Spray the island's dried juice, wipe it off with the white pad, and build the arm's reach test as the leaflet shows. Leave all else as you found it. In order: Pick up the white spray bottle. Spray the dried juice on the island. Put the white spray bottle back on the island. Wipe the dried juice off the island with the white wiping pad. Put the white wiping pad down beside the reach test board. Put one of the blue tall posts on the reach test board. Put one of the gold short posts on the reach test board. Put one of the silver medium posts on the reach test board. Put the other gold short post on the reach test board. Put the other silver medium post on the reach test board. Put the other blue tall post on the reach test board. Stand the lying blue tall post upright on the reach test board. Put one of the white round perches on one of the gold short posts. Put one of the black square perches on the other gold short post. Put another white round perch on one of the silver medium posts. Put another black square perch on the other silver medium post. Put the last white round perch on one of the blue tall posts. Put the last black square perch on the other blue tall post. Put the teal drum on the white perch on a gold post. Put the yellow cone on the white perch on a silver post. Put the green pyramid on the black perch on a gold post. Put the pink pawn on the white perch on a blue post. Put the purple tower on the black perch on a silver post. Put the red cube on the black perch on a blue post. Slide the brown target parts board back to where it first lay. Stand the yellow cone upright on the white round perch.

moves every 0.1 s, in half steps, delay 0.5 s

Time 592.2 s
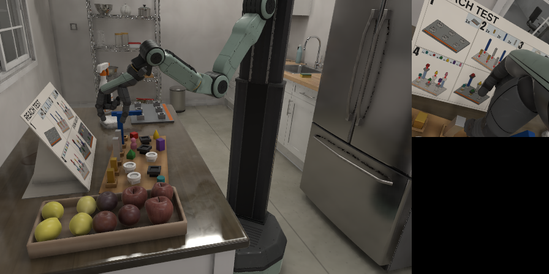C523 R424593498495599491400495501028t520523649i520590650m508552590r487548579e514573563

R499526498
R499508504
hold
hold
R498498500
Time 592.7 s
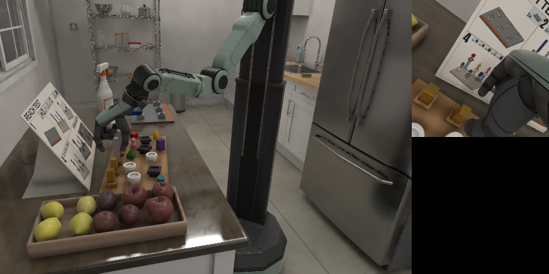C523 R427612481501600501401501486028t520523649i520590650m508552590r487548579e512566553

hold
R500498498
R499500496
hold
hold
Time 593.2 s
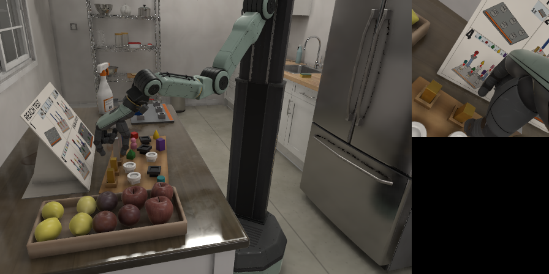C523 R427615481500600500401500486028t520523649i520590650m508552590r487548579e513567554

hold
R501510502t500503500i500498500
R501522502t500506500i500495500
R500528500t500506500i500495500
R498528501500502500500t500505500i500495500
R498526501t499505500i500495500
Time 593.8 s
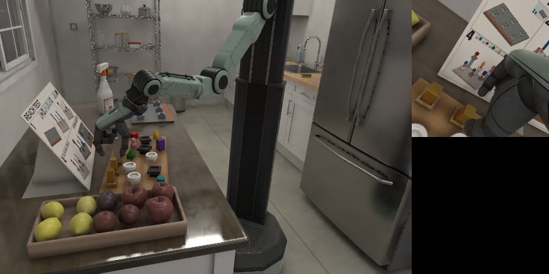C523 R426615481500600500401500486028t520523649i520590650m508552590r487548579e513566553

R500524500t499505500i500494500
R500512500t500505500i501494500
Rt500505500i500494500
Rt500505500i500494500
Rt500505500i501494500
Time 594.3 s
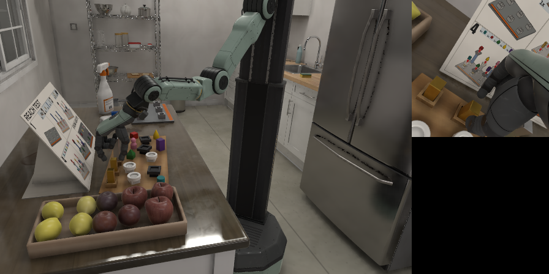C523 R426620481500600500401500487020t520530649i520585650m508552590r487548579e513567554

Rt500505500i501494500
Rt501504499i501496499
Rt501511496i501490496m500500497r500500497
Rt502518494i503484494m500499496r500500496
Rt502518494i503483494
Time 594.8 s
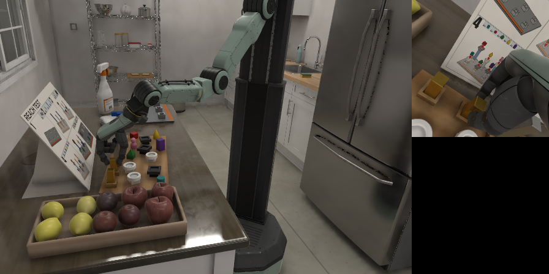C523 R426623481500600500401500487008t519537649i521576650m508552590r487548579e513567554

R500500500t502518494i503483494m500500496r500500497
R502500499m500500496r500500497
Rm500500496r500500497
Rm500500496r500501497
Rm500500496r500501497
